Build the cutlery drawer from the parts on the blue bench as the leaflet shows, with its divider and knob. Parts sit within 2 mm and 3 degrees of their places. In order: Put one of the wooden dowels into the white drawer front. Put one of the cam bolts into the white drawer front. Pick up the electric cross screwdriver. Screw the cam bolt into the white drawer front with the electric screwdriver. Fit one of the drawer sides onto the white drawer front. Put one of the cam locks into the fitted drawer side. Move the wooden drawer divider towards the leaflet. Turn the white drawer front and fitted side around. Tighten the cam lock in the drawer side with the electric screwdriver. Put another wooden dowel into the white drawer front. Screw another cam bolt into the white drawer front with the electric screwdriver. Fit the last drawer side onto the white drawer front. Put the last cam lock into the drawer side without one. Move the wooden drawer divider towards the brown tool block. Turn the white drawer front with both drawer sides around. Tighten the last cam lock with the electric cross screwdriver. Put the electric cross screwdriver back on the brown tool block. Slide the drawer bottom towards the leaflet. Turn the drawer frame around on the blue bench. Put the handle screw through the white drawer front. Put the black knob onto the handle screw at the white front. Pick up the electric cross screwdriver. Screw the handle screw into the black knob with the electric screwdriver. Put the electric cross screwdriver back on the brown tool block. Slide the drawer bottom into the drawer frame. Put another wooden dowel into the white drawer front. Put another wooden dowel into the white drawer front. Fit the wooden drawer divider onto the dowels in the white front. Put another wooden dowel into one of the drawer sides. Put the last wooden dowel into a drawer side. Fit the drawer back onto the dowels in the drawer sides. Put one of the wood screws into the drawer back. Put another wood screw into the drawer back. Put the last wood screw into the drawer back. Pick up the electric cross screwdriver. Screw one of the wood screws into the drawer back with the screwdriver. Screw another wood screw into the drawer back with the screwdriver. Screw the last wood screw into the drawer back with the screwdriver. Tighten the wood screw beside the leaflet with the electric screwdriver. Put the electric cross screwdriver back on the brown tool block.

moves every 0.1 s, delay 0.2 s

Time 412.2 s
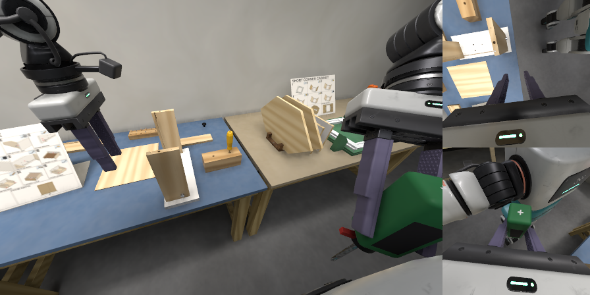C540 R548554264472570435408499539041e628533270 L432569315500600500528500404044e393505250

B484500500
hold
hold
B500500500
R500502500 L500502500
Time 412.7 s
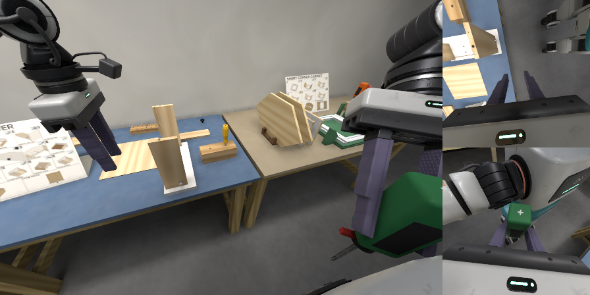C540 R548554264472570435408499539041e627533272 L432569315500600500528500404044e392505252

R501507499e500508500 L501507499e500508500
R500515500e500516500 L500516500e500517500
R499522501e500522500 L499524501e499522500
R500525500e501522499 L500526500e499522500
R500522500e500521499 L500522499e499521500
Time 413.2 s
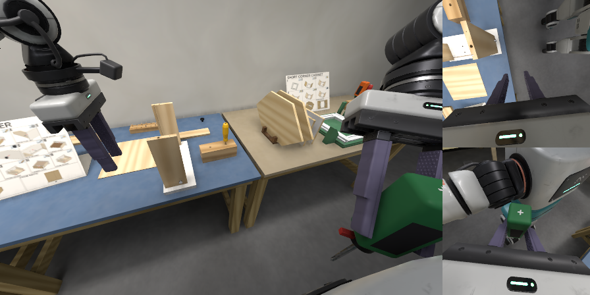C540 R548554264472570435408499539041e627534272 L432570315500600500528500404044e392507252

R500519500e500520500 L500520499e500520500
R500519500e500520500 L499520500e500520500
R500519500e500520500 L500520500e500520500
R500519501e500520500 L500519500e500520500
R500517501e500519501 L500517500e501519500
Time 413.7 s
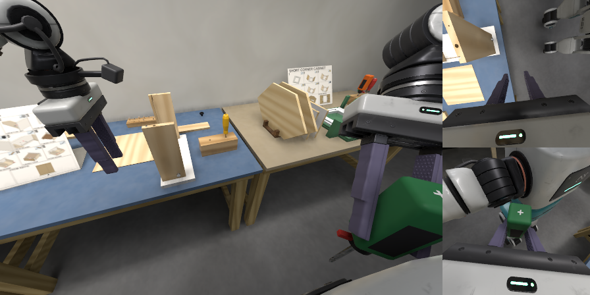C540 R548556264472570435408500539041e628535272 L432571315500600500528500404044e392507252

R500511500e499516501 L500512500e501517499
R500504500 L500505500
hold
hold
hold
